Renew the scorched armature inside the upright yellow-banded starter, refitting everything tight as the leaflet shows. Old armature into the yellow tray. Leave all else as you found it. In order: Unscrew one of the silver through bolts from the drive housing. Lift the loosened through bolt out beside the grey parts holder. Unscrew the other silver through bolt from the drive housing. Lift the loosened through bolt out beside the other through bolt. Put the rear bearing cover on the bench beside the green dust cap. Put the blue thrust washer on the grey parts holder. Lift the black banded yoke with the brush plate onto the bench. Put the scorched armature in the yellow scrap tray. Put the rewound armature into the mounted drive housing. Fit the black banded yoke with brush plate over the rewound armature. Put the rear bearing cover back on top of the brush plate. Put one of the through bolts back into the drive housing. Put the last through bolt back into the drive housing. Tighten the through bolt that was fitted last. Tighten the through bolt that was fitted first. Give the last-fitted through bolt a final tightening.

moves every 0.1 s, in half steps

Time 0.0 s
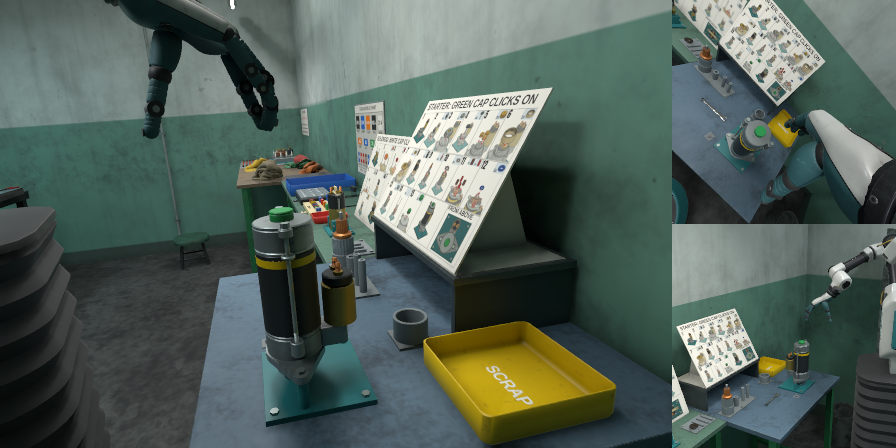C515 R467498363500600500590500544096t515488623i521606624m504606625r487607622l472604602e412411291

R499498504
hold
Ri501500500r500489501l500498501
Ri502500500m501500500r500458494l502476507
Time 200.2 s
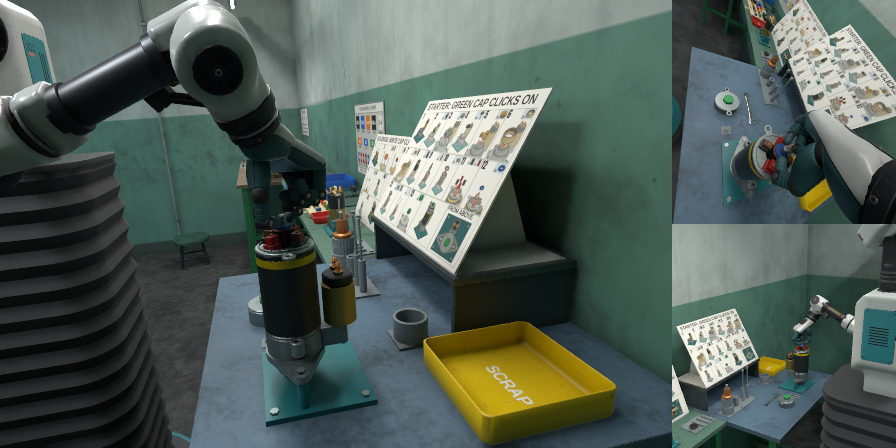C515 R482532376500600500545500589010t518529607i518565608m506543574r490540566l479539559e397500364

R497502503
R497500503
R499500502
R499500502
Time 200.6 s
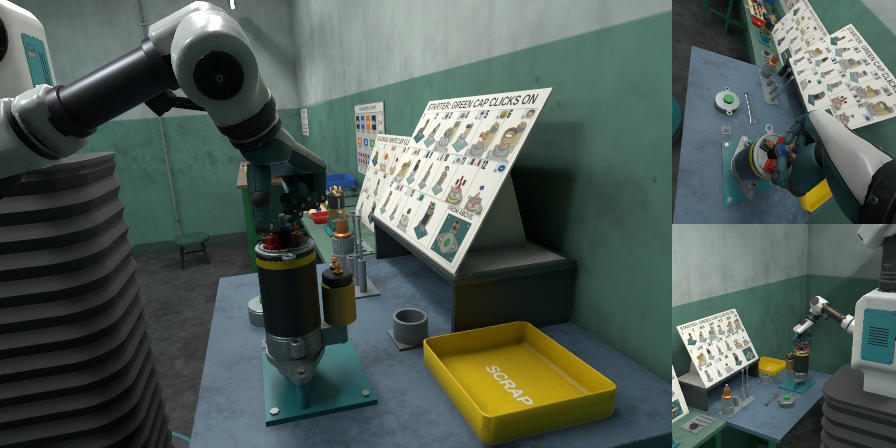C515 R482533376500600500545500590010t518529607i518564608m506543574r490540566l479539559e397500364

R496500502i499500500
R496502502
R499496502i499501500
R499496502
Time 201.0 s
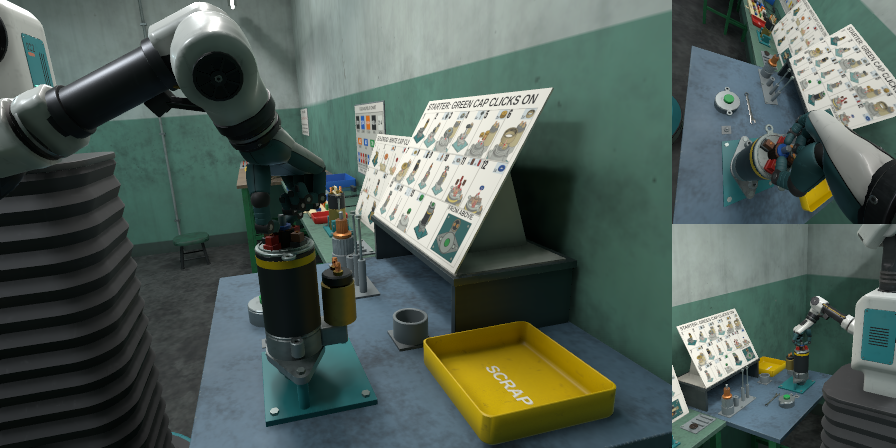C515 R482533376500600500545500590010t518529607i518564607m506543574r490540566l479539559e397500364

hold
hold
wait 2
Rt500502500i500498501
Rt500505500i501496501
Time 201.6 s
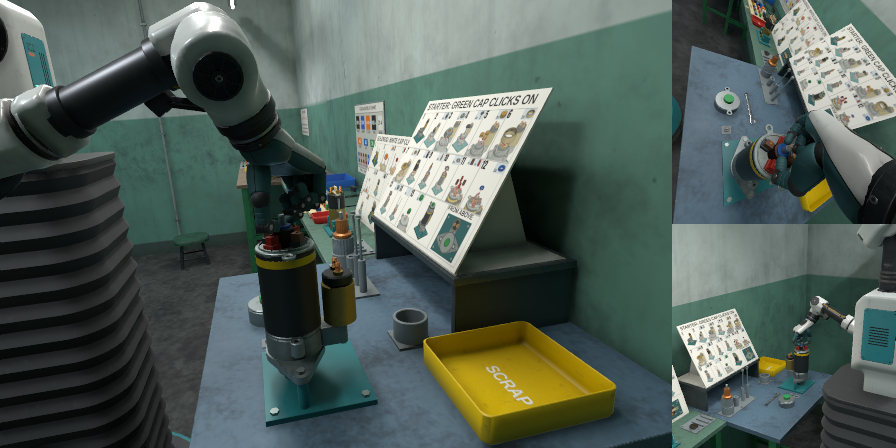C515 R482533376500600500545500589009t518530607i518564608m506543574r490540566l479539559e396500364

Ri501495501
Rt500500499i500499500
Rt500501498i500498498m500500499r500500498
Rt500503498i500497498m500500497r500500497l500500497
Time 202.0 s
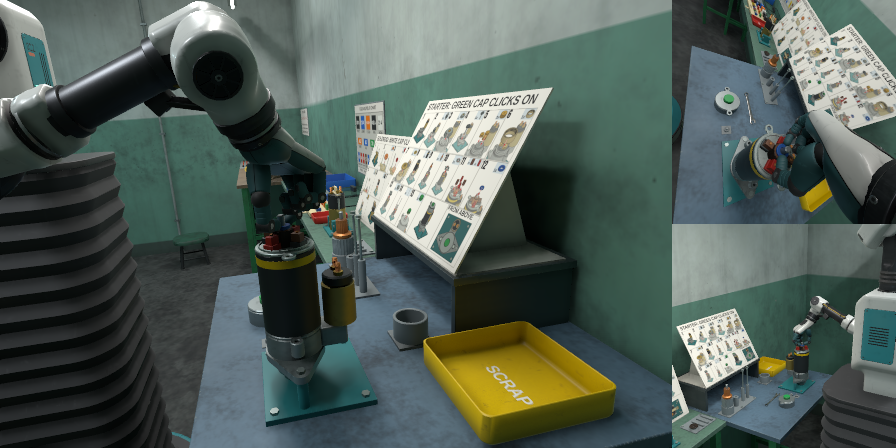C515 R482533376500600500545500589007t517531606i518563608m506543574r490540565l479539559e396500364

Rr500500497
Ri501496499m500500497r500500497
Rm500500497r500500497l501501498
Rt501504499m500500497r500500497l501501498
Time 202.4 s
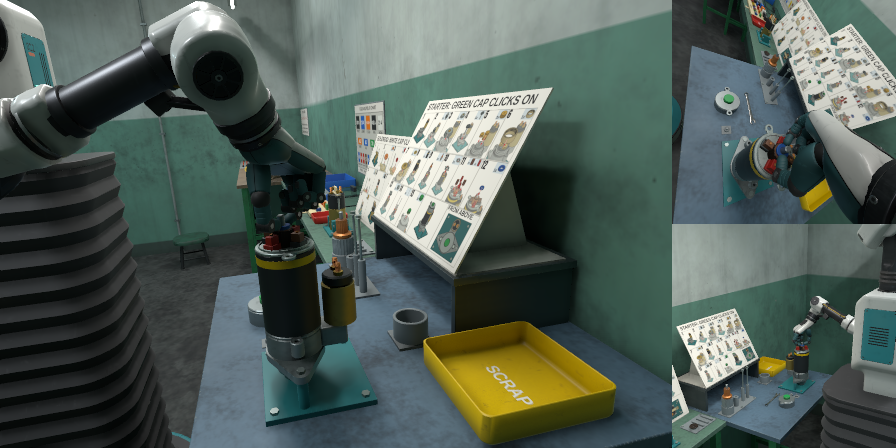C515 R482533376500600500545500589007t518531606i518563608m506544570r490540562l479540556e396500364

Ri500496498m500500497r500500497l500501498
hold
Rm500500497r500501498l500501498
hold
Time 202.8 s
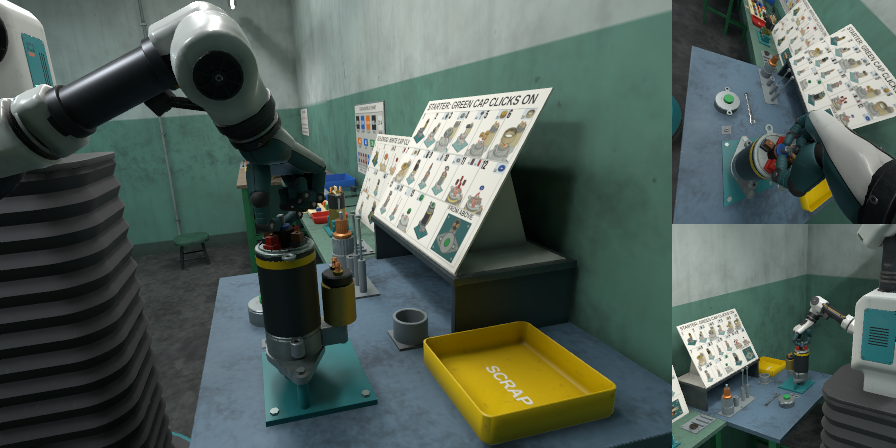C515 R482533376500600500545500590007t518531606i518562608m506544566r490541559l478541553e396500364

hold
R499490502m500501499r500501499
R499484502
R499478502
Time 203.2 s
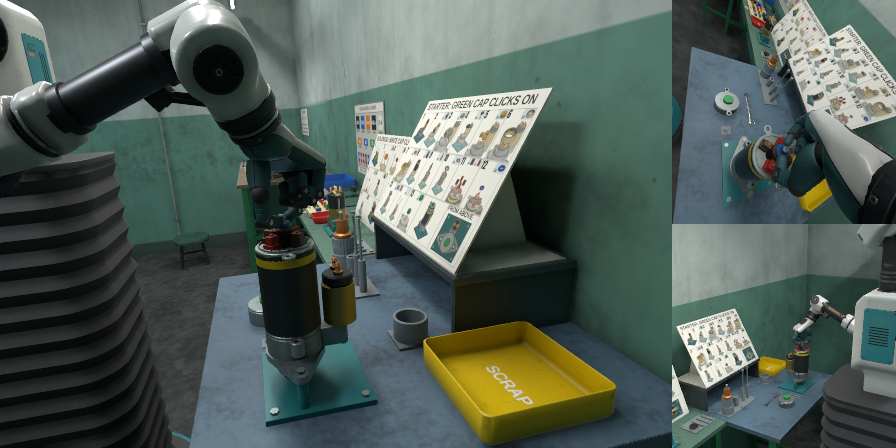C515 R482532376500600500545500589007t518531607i518562608m506544565r490542558l479541553e397500364

R496476502
R496466502
R498458509
R502464541
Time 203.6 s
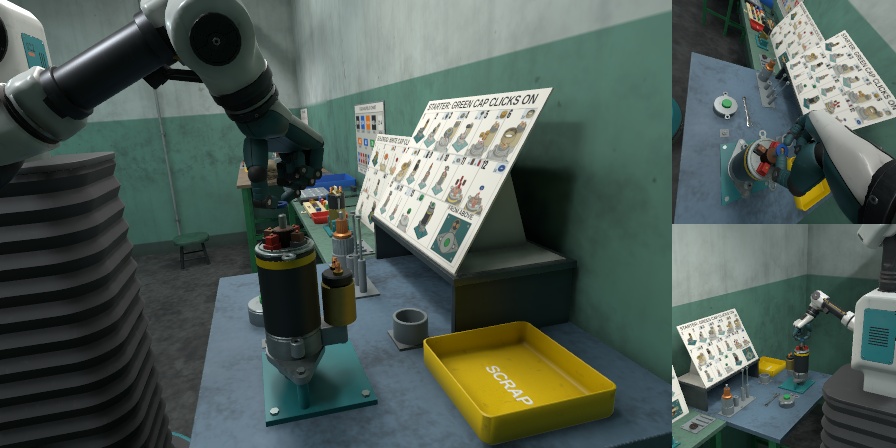C515 R482525377500600500545500589007t518531607i518562608m506545565r490542558l479541553e397498363

R504476575
R506490600
R507496612
R507500614
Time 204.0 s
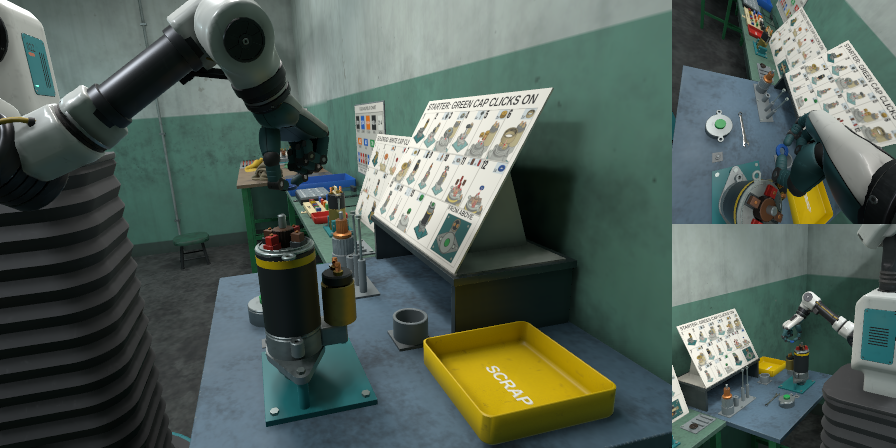C515 R483524398500600500545500589007t518531607i518562608m506545565r490542558l479541553e401505374

R507500612
R507502609
R505502610
R507500612
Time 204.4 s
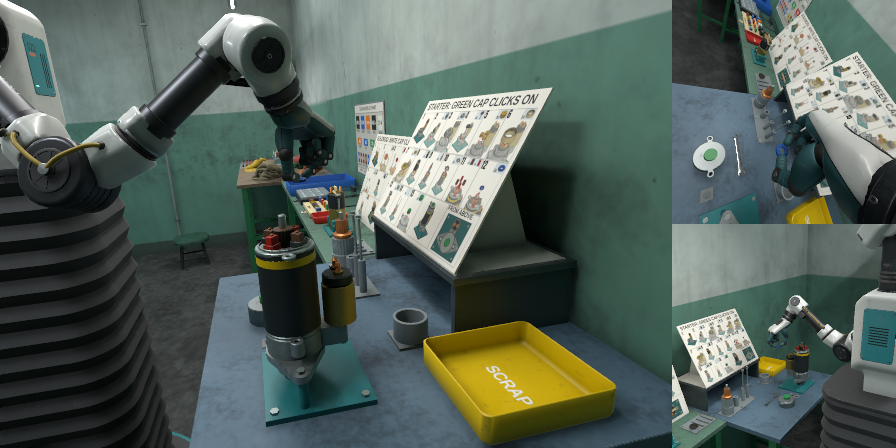C515 R485525421500600500545500589007t518531607i518562608m506545565r490542558l479541553e407512394

R507500612
R507500612
R507504612
R510508611
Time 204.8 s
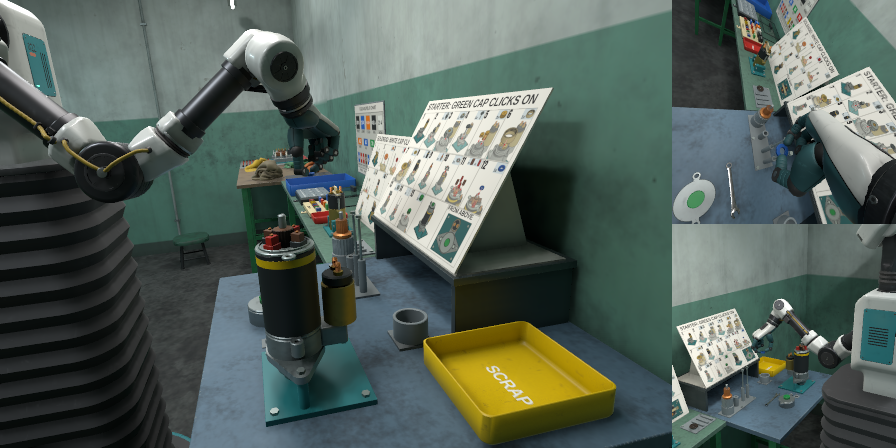C515 R487526445500600500545500590007t518531607i518562608m506545565r490542558l479541553e409514418

R515514608
R520522605
R526530602
R530536597
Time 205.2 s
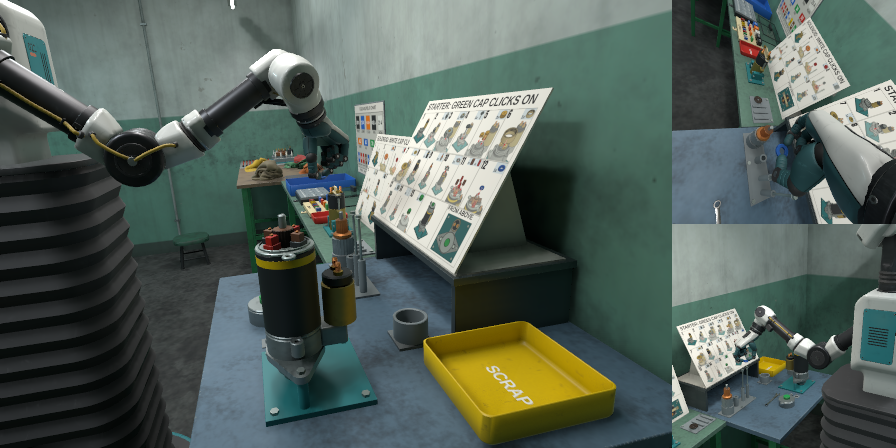C515 R492532467499600500544501590007t518531607i518562608m506545565r490542558l479541553e410510437

R532542594
R533548587
R528550575
R518548547
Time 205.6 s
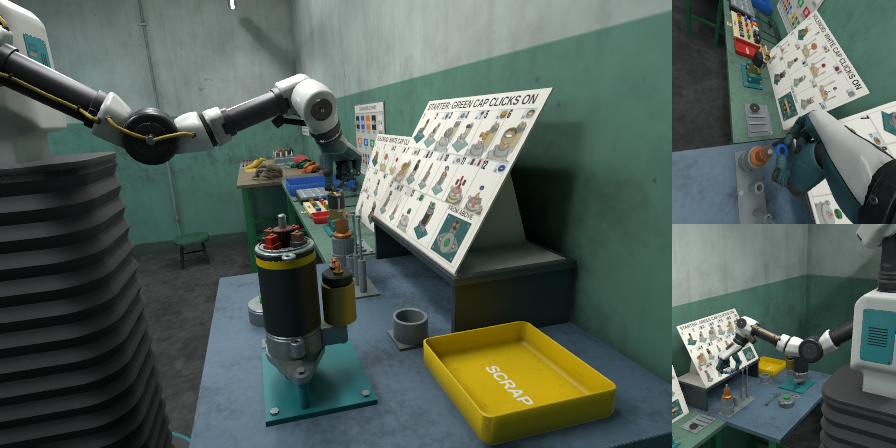C515 R499543484499600499544501590007t518531607i518562608m506545565r490542558l479541553e413501446

R507544522
R500526503
hold
hold
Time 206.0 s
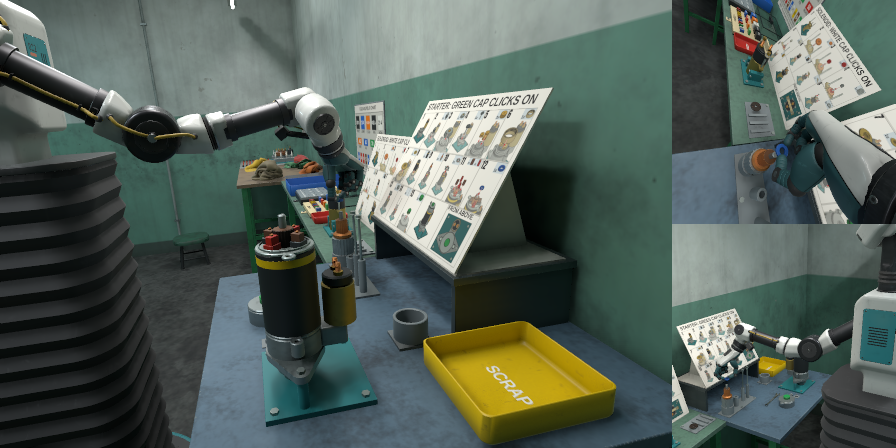C515 R500548485500600500544500590007t518531607i518562608m506545565r490542558l479541553e414500447

R499496502
hold
Rt499503498i501496498r500501499
hold
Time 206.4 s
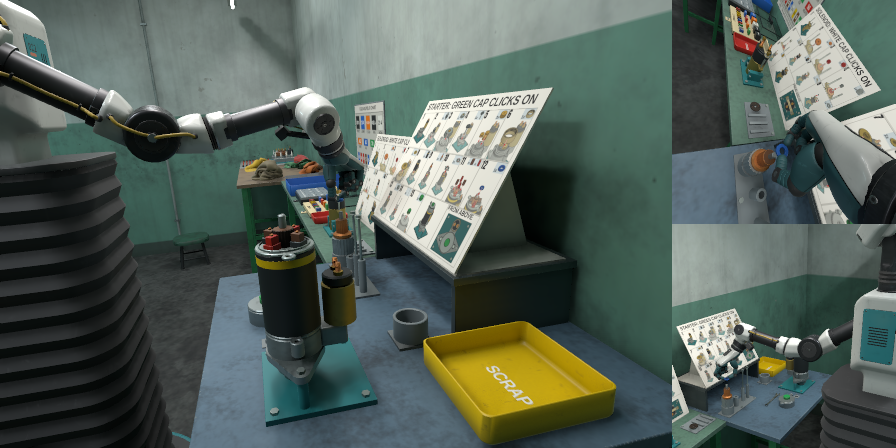C515 R500548485500600500545500590007t518531606i518562607m506545565r490542557l479541553e414500447

hold
R497500500
R499504502
R499506502
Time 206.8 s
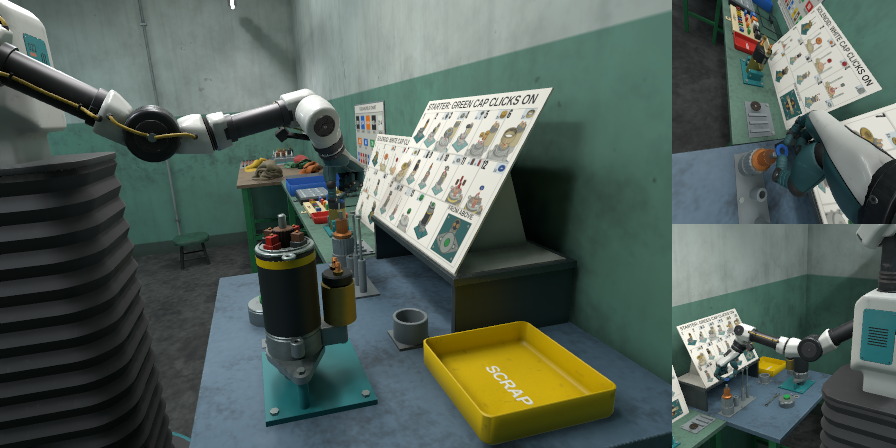C515 R500549485500600500545500590007t518531606i518562607m506545565r490542557l479541552e414500447

R499506502
R499506502
R499508502
R500506500
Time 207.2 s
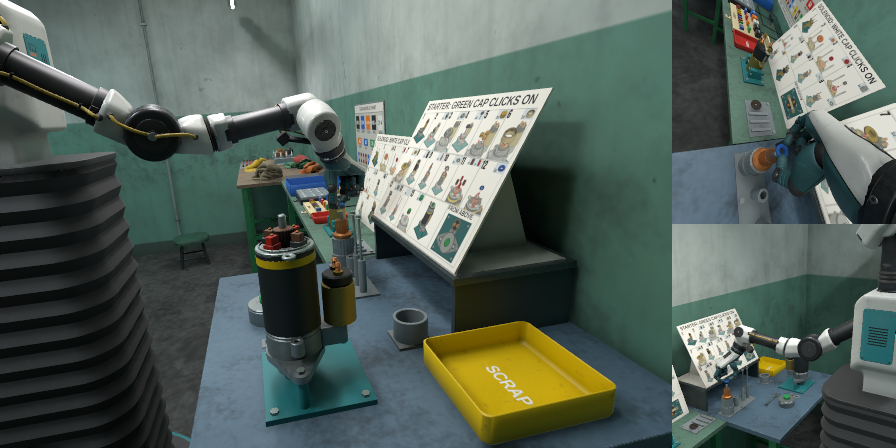C515 R500551485500600500545500589007t518531606i518562607m506545565r490542557l479541552e414500447

R500506500
R499506502
R499508502
R499506502
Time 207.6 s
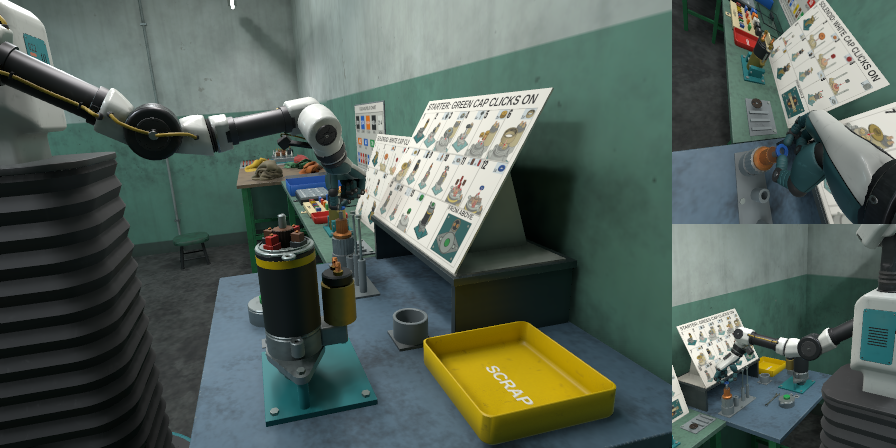C515 R501553485500600500545500590007t518531606i518562607m506545565r490542557l479541552e415499447

R499504502
R499504502
R499504502
R497504500
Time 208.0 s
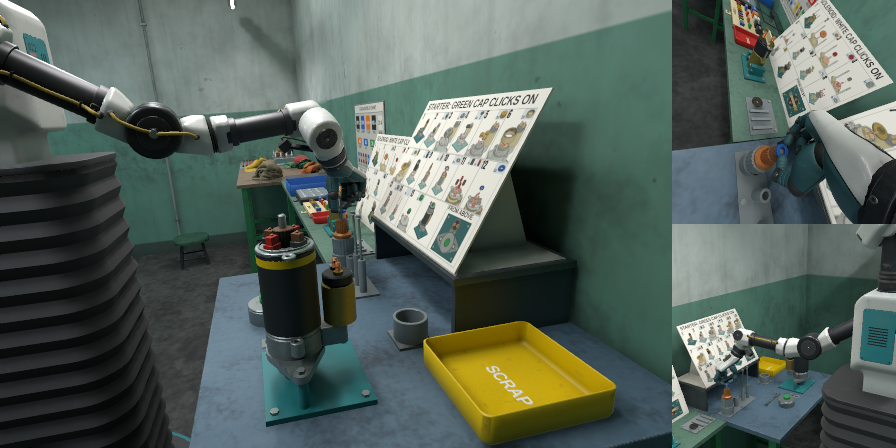C515 R501554485500600500545500590007t518531606i518562607m506545565r490542557l479541552e415499446

R496502502
R496504502
R497504503
R499504502
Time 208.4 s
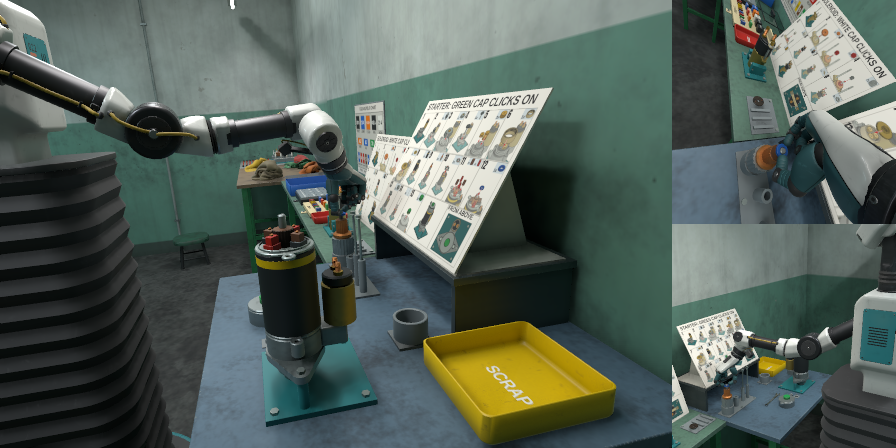C515 R501556485500600500545500590007t517531606i518562607m506545565r490542557l479541552e415499446

R499502502
R499504502
R499504502
R499504502
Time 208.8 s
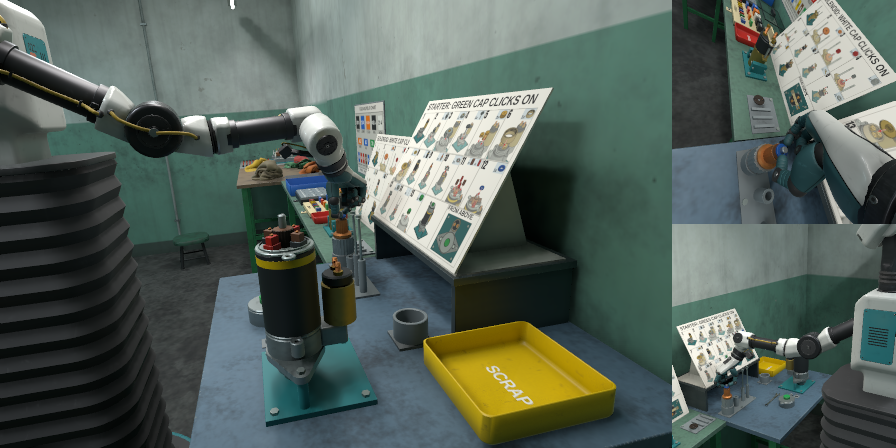C515 R501557485500600500545500590007t517531606i518562607m506545565r490542557l479541552e416498446

R497504503
R499496502
hold
hold
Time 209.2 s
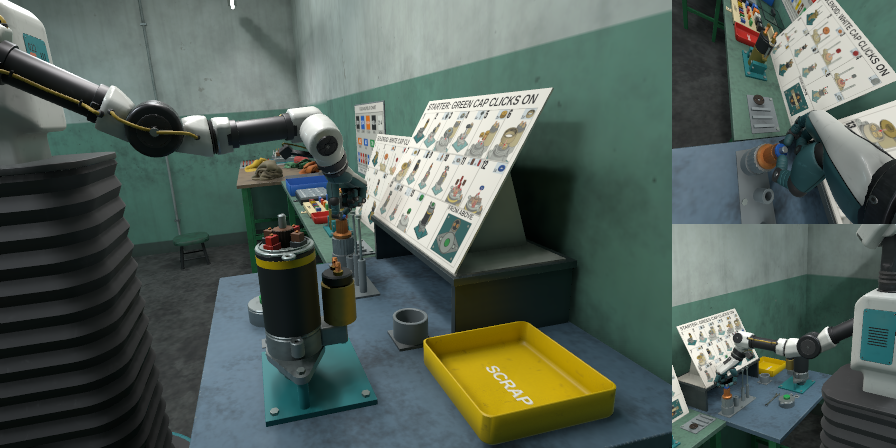C515 R501558485500600500545500590007t517531606i518562607m506545565r490542557l479541552e416498446

R496496502
hold
hold
hold
Rt500501500i500498500
